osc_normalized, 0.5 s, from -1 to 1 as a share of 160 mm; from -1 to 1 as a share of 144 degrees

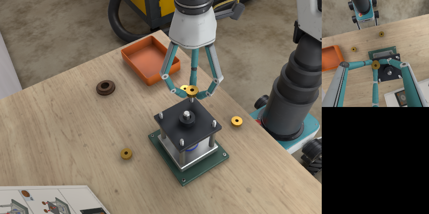R 524 54 146, 0 0 -100, 66 75 0, 22, tips 0 -17 199, 16 9 199, -15 9 199. Camera 750 373 594, -26 -56 -79, -86 51 -8

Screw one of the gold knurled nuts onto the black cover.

[-0.001, 0.000, -0.068, 0.000, 0.000, 0.039, 0.92, 0.000, 0.000, 0.000, 0.000, 0.000, 0.000, 0.000, 0.000, 0.000]
